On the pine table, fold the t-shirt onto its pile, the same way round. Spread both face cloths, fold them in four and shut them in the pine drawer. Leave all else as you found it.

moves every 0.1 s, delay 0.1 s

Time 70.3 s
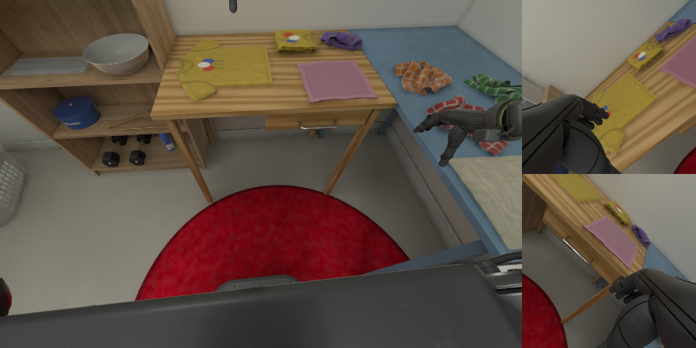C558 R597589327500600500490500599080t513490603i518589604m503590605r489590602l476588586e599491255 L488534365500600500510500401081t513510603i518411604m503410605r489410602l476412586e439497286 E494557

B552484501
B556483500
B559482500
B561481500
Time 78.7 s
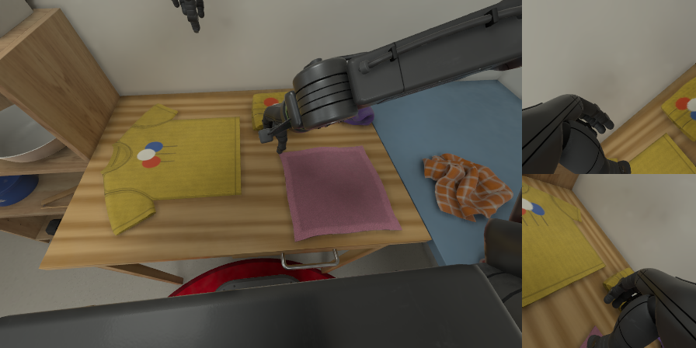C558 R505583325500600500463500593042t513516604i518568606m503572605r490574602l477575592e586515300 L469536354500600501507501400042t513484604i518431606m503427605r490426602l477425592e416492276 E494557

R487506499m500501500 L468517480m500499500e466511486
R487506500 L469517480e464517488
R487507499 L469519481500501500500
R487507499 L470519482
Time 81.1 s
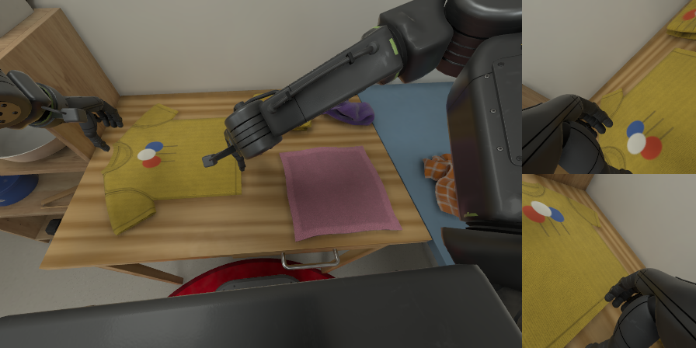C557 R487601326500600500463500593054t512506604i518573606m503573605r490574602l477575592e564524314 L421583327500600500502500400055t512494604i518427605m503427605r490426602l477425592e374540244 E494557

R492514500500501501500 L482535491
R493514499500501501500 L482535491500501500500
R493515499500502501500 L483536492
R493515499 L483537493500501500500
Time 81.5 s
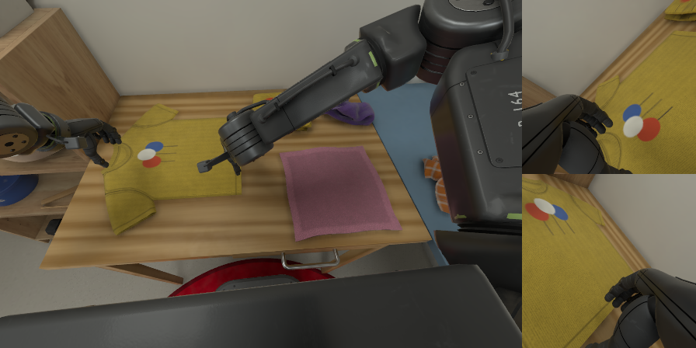C557 R484605327500600499464500593054t512506604i518573606m503573605r490574602l477575592e560528315 L414594324500600500501500400055t512494604i518427605m503427605r490426602l477425592e373548237 E494557

R493515499501502500500 L484537493
R494514499 L486534494500501501500
R495512499 L489530495
R497510499500501500500 L491524496
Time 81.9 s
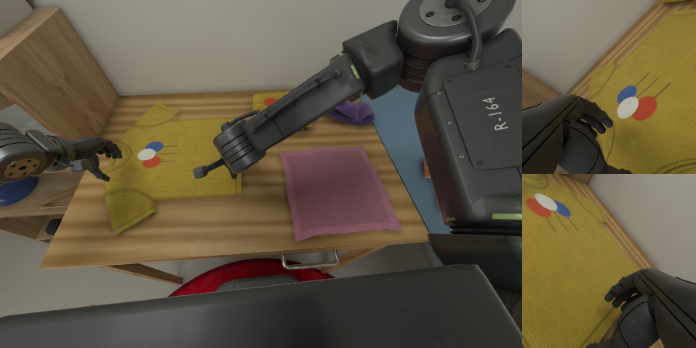C557 R482610327500600500466500594054t512506604i518573606m503573605r490574602l477575592e556531317 L409606322500600500500500400055t512494604i518427605m503427605r490426602l477425592e373552233 E494557

R498508499 L494518497
L497511497500500500500
hold
L500502499
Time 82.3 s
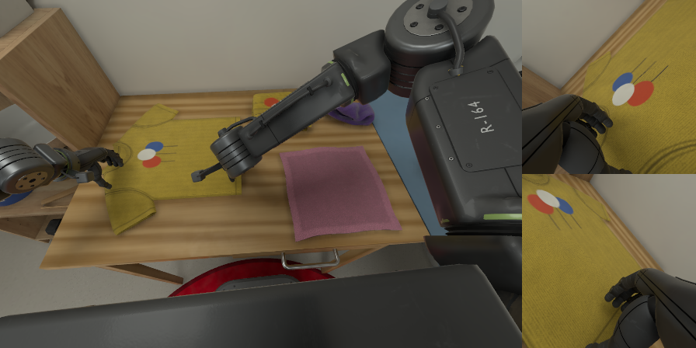C557 R481613326500600500467500594054t512506604i518573606m503573605r490574602l477575592e555534317 L406612322500600500499500400055t512494604i518427605m503427605r490426602l477425592e373553232 E494557

hold
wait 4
R502500500 L502500499
hold
hold
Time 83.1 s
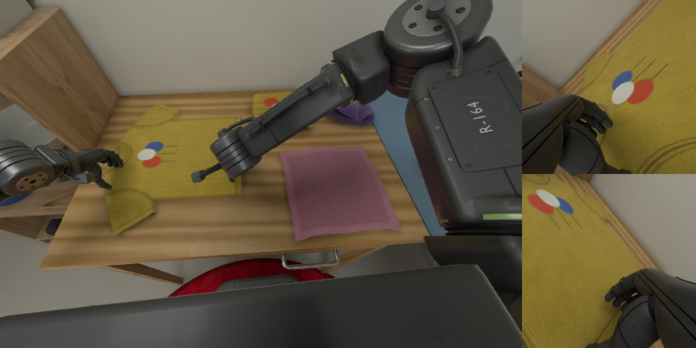C557 R481613326500600500467500594054t512506604i518573606m503573605r490574602l477575592e555534317 L406613322500600500499500400055t512494604i518427605m503427605r490426602l477425592e373553232 E494557

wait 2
R501501499 L501501499
R501502499 L502502499
R501503499 L502504499
R501504499 L501504499
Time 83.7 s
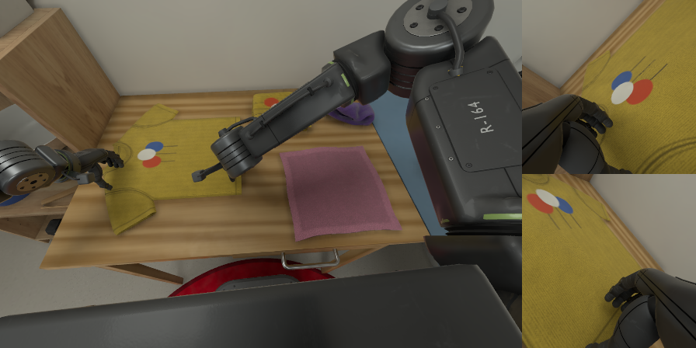C557 R481613327500600500467500594054t512506604i518573606m503573605r490574602l477575592e555534317 L406613321500600500499500400055t512494604i518427605m503427605r490426602l477425592e373553232 E494557

R501504499 L501504499
R501504499 L501504499
R501504499 L501504499
R502505499 L501504500
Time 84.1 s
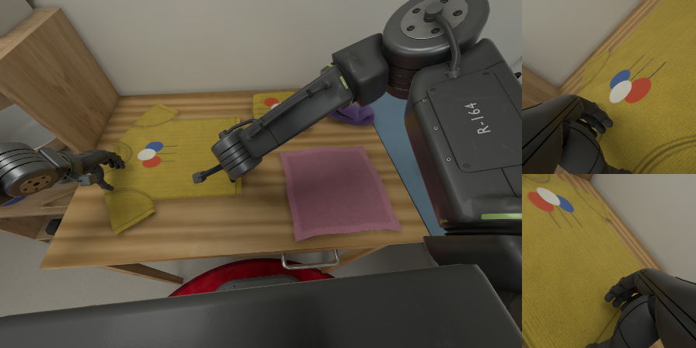C557 R481614327500600500467500594054t512506604i518573606m503573605r490574602l477575592e555534317 L406614321500600500499500400055t512494604i518427605m503427605r490426602l477425592e373553233 E494557

R501505499 L501504500
R501504499 L501504499
R501504500 L501504499
R501504499 L501504499
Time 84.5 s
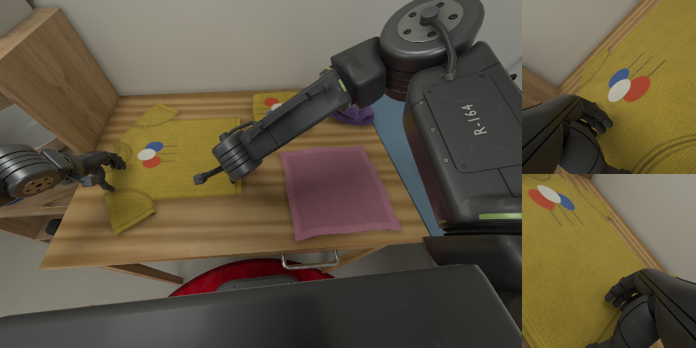C557 R481615327500600500467500594054t512506604i518573606m503573605r490574602l477575592e554535318 L406615321500600500499500400055t512494604i518427605m503427605r490426602l477425592e373553233 E494557

R501504499 L501504499
R501504499 L501504499
R501504500 L501504499
R501504499 L501504500
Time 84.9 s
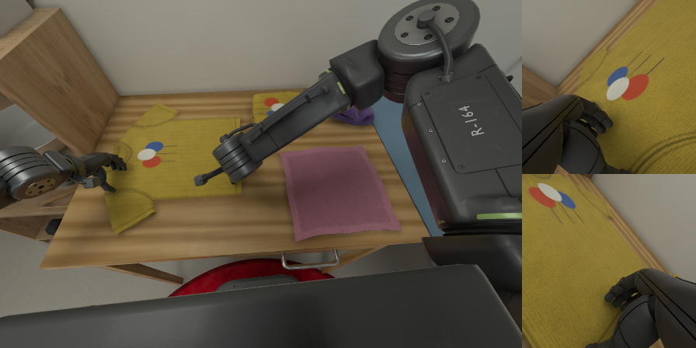C557 R481616327500600500467500594054t512506604i518573606m503573605r490574602l477575592e554536318 L406616321500600500499500400055t512494604i518427605m503427605r490426602l477425592e373553233 E494557

R501503499 L501504500
R501503499 L501504499
R501503499 L501504499
hold
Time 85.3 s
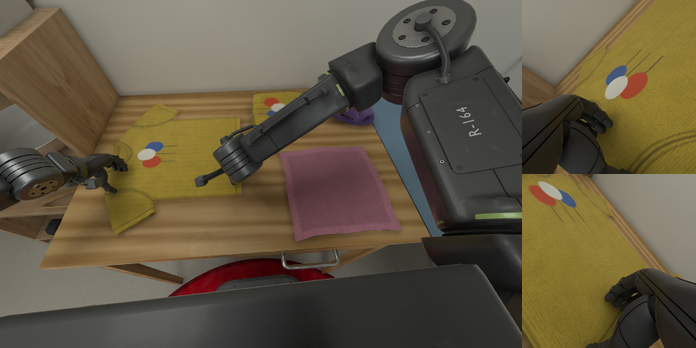C557 R481617327500600500467500594054t512506604i518573606m503573605r490574602l477575592e554537318 L406618321500600500499500400055t512494604i518427605m503427605r490426602l477425592e373553234 E494557

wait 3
R501501500
R501502500 L501502499
R501504500
R501504499 L501503499
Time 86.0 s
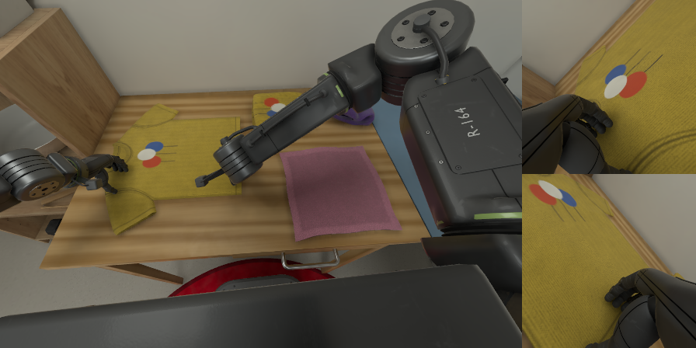C557 R481618327500600500467500594054t512506604i518573606m503573605r490574602l477575592e554537318 L406618321500600500499500400055t512494604i518427605m503427605r490426602l477425592e373553234 E494557

R501505499 L501503499
R501504499
R501505499 L501503500
R501504499i500500499 Lt501500500
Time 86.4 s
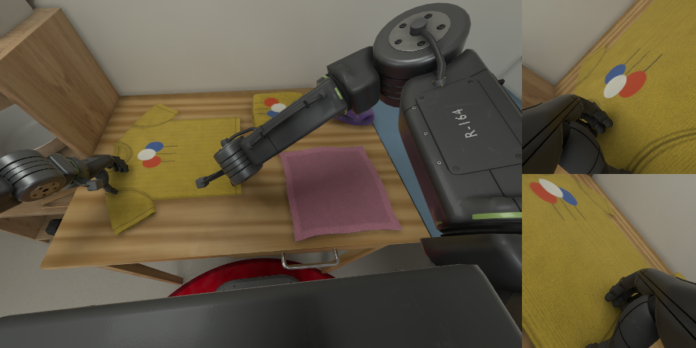C558 R479619330500600500467500594055t512506604i518573606m503574605r490574602l477575592e552539321 L404619325500600500499500400055t512494604i518427605m503426605r490426602l477425592e371553237 E494557

hold
R501503500t501499500 L501503499
Rm500499501
Li500500501
R501503499
Rt501499501
hold
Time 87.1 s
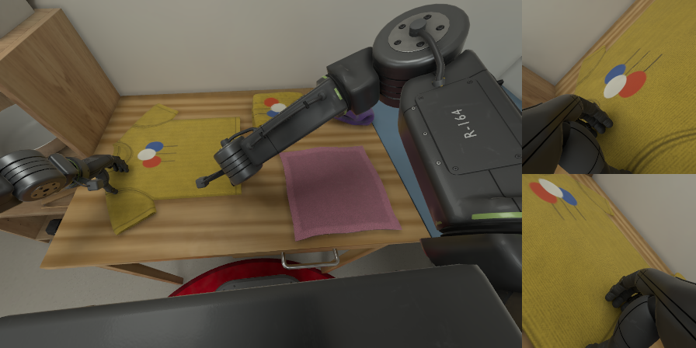C558 R479619330500600501467499594055t512506604i518573605m503573605r490574602l477575592e552539321 L404619325500600501499501400055t512495604i517427606m503427605r490426602l477425592e371553238 E494557

Ri500500501 Lt501500501
Lm500501501
Rt501499500
Rt500502500i500497500m500498500r500495500l500495500 Lt501499500i500498499r500502500l500502500
Rt501511499i500492499m500496499r500493500l500494500 Lt501491500i500502500m500502500r500504500l500505500
Rt501520498i500488499m500494499 Lt501481498i500507500m500505499
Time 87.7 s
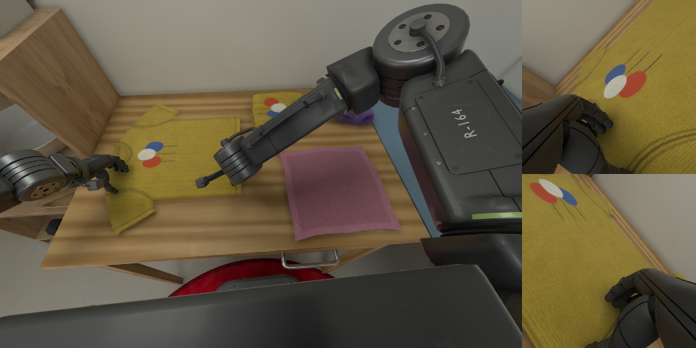C557 R479616328500600500466500594054t512506605i517572606m503573605r490572602l477572592e552536320 L404616323500600501499501400055t512494605i517427606m503427605r490427602l477426592e371550236 E494557

Rt501521497i500488499m500493499r500496500l499497500 Lt502474496i500512500m500508499r500503500
Rt501514498i500491499m500493500r500493500l500494500 Lt501482497i500510499r500505500l499503500
Rt500504499i500493499m500493500r500490500l500490500 L500504500t501492498i500509499m500508500r500509500l500508500
Rt500498501i500495500m500494501r500490500l500490500 Lt500501500m500507500r500511500l500510500
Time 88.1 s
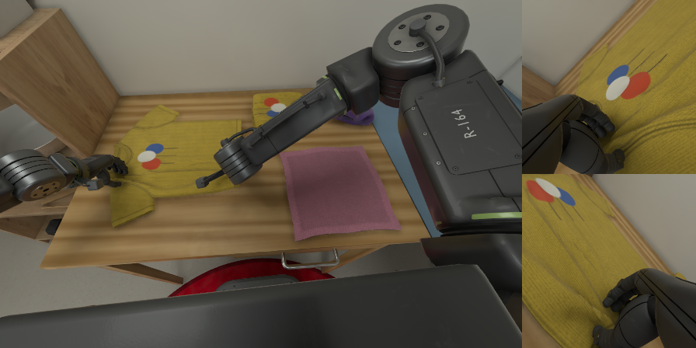C558 R476617327500600500467500595025t513525603i518561604m503565604r490564602l477566592e549537317 L402617322500600501498501400025t514472602i517435605m503434604r490433602l477431592e367550235 E494557

Ri500496500r500493500l500493500 Lm500506500r500509500l500509500
Rt501510497i500490498m500493499r500496500l500496500 Lt500490497i500511498m500508499r500506500
R501503499t502525490i499483496m500490498r500497500l500497500 Lt502477490i500517496m500510498l500503500
Rt504530485i499480494m500488497r500497500l500497500 Lt503472486i499519494m500511497r500503500l500503500
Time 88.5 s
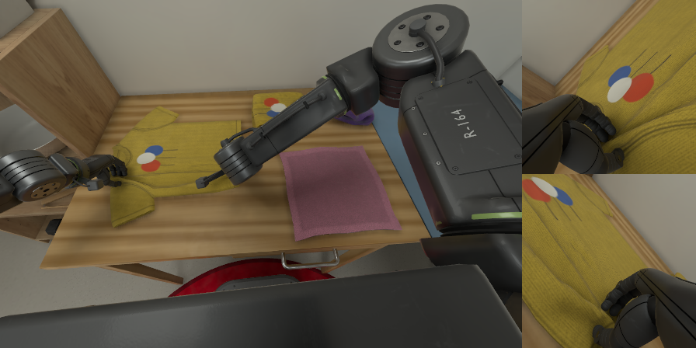C558 R477617326500600500467500595015t514528602i518554604m503557604r490555602l477557592e549537317 L402617322500600501498501400013t514469601i518443604m503442604r490443602l477441592e367550235 E494557

Rt503523488i499485495m500490498r500496500l500496500 Lt503479489i499515495m500509498r500504500l500504500
R501503499t503520489i500484494m500492498r500495500l500495500 Li499515495m501508498r500504500l500505500
Ri500483493m500493498r500495500l500495500 L501503499t503482491i500516495m501509498r500504500l500504500
Rt503521489i500481493m501492498r500495500l500495500 Lt503481489i500517494m501509497r500504500l500504500
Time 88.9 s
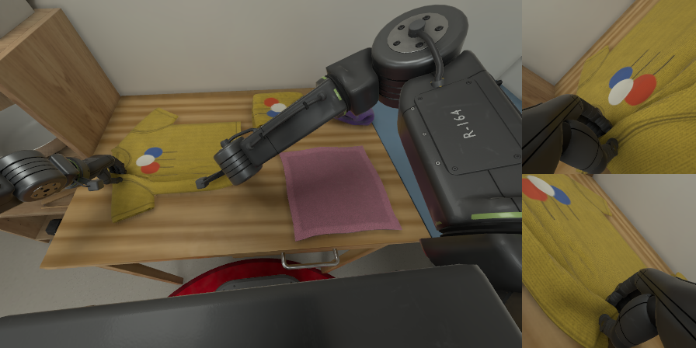C558 R479619330500600500467500594000t514538599i517550604m503550603r490551602l477553592e552539321 L404619325500600500499500400000t514460598i517447604m503448604r490447602l477445592e371553238 E494557

Rt503521487m501491497r500496500l500496500 Li500518494m500510497r500504500l500503500
Rt503522487i500480492 L500504499t503480488i499519493l500503500
Rt504523486i502479491m500491496r500497500l500497500 Lm500511497
Rm500491496 L500504499t503478487i500519492m500511496r500502500l500502500
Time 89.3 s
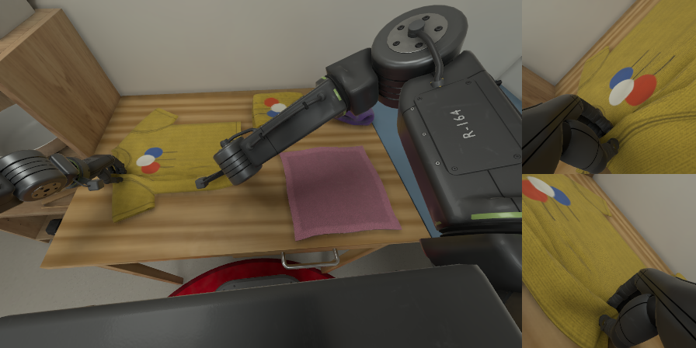C558 R479619330500600501467499594000t514538600i516550605m504549604r490546602l477547592e552539322 L405619325500600501499501400000t514460599i516447605m503449604r490451602l477450592e371553238 E494557

R501503499t503524486i500478491r500498500 Li502520492r500502500l500502500
Rm501491496r500498500l500498500 Lm501511496r500502500l500502500
Rt503525485m501491496 L500503499t501477486r500502500
Ri499477489m501490496r500498500 Lt500476485m501511495r500502500l500502500
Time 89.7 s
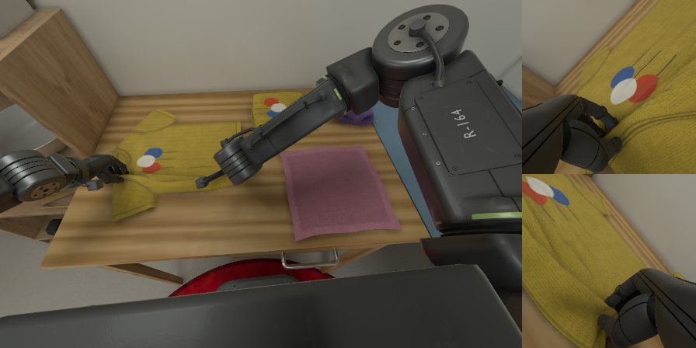C557 R479616328500600501467499594000t514538601i517550606m503547604r490544603l476545592e552536320 L404616323500600501499501400000t519461600i525449605m503450605r490453602l477452592e371550236 E494557

Rt503526484l501499500
Li491518492
Ri498477489l500499500 L501504499
R501503499m501490495r500499500 Lm501511495
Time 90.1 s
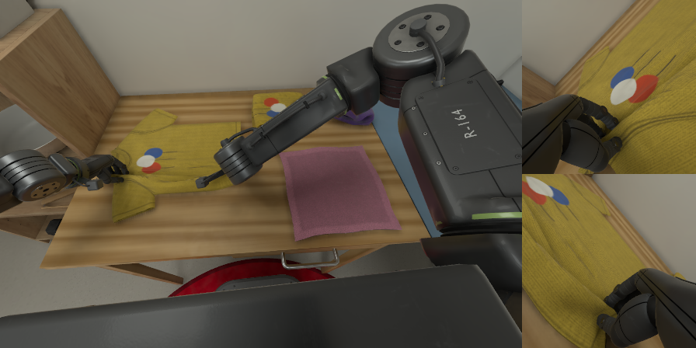C557 R479616328500600500467499594000t515537601i518549606m503547604r490542603l477544592e552536320 L404616323500600500499500400000t518460600i524448605m503450605r490455602l477453592e371550236 E494557

Rt503527484 Li493520491
Ri498476489 L500503499
Rm500489495 Li495521491
Rt502527483l500499500
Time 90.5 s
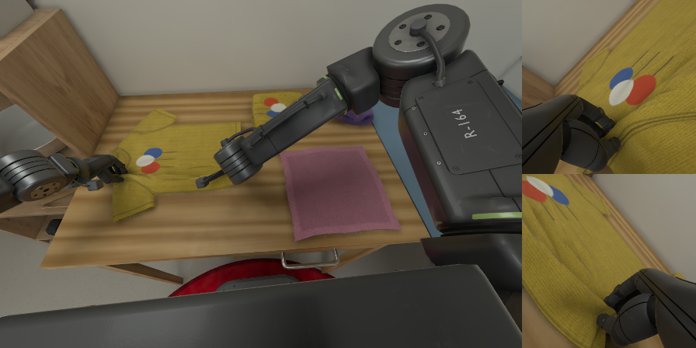C557 R479616328500600500467500594000t515538601i518550606m505547605r490541603l476543592e552536320 L405616323500600501499501400000t517460600i520447605m503451605r490455602l477454592e371550236 E494557

Ri498475488r500499499 Li498522491
L500504500
Lr500501500
Lm500510496
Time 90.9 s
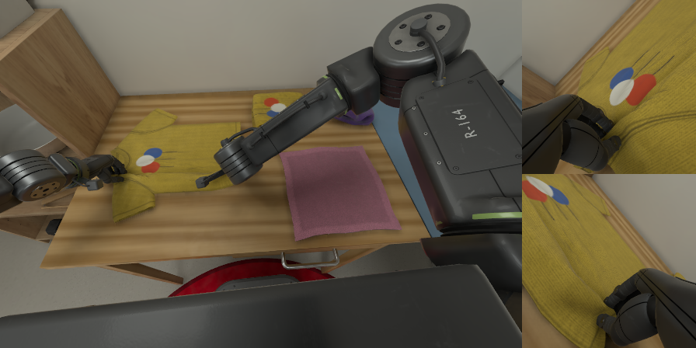C557 R479616328500600500466500594000t515537602i518549606m504547605r490541602l476542592e552536320 L404616323500600501499501400000t518459600i519447605m504452604r490455602l477454592e371550236 E494557

Rt503528482m500488494 L501503499t499477486l500501500
Lt499477485
R500503500 Lt499476485i496522490r500501500
Li495523490m501508496l500501500
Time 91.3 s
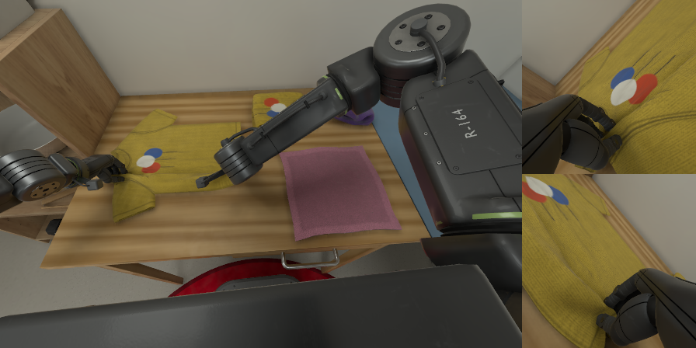C558 R479619330500600500467500594000t516537602i518549606m506547605r490540602l476542592e552539321 L404619325500600501499501400000t520459600i521447606m502456604r490456602l476454592e371553238 E494557

hold
hold
Li497525490
Lt499477485
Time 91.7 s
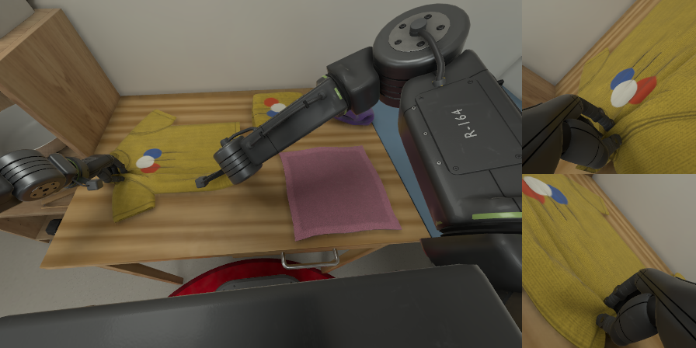C557 R479616328500600500467500594000t516537602i518549606m506547605r490540602l476542592e552536320 L404616323500600501499501400000t520458600i521446606m502458603r490457602l476455592e371550236 E494557

Ll500501500
Lt500476485i498525489m502506497r500501500
Lt500476484
Li499526489
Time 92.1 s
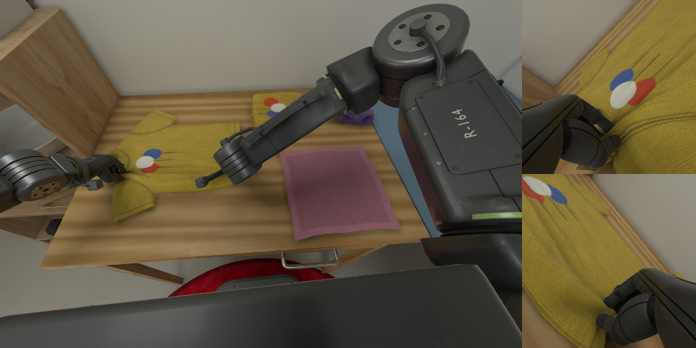C557 R479616328500600500466500594000t516537602i518549606m506547605r490540602l476542592e552536320 L405616323500600501499501400000t518458600i518446606m503458603r490458602l476456592e371550236 E494557

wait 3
Lm500507496
hold
R501502499
R501500499 L499501499l500501500
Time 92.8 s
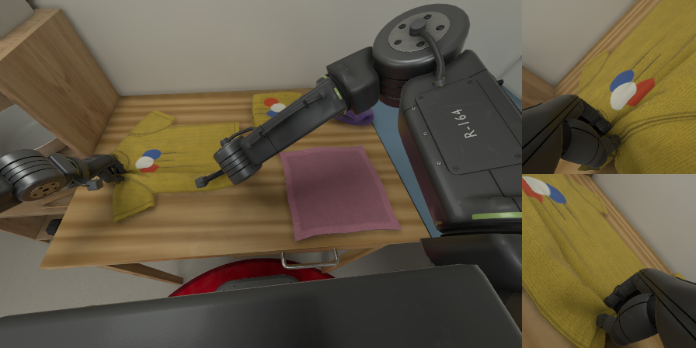C557 R479616328500600500466500594000t516537602i518549606m506547605r490540602l476542592e552536320 L405616323500600501499501400000t518457600i516446606m503458603r490458602l476456592e371550236 E494557

R501496500 L499496499499500500500
R501491500 L500491499
R501485499 L501485499
R502480498 L502480498
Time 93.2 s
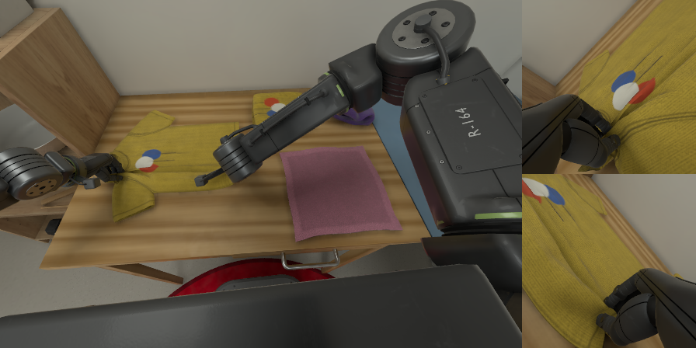C557 R481616327500600500467500594000t516537602i518549606m506547605r490540602l476542592e554537318 L406617321500600500499500400000t518457600i516446606m503458603r490458602l476457592e373553234 E494557

R502477498 L502477498
R502476499 L501475498
R502476499e506480495 L501475499
R503476499e506479494 L502475499
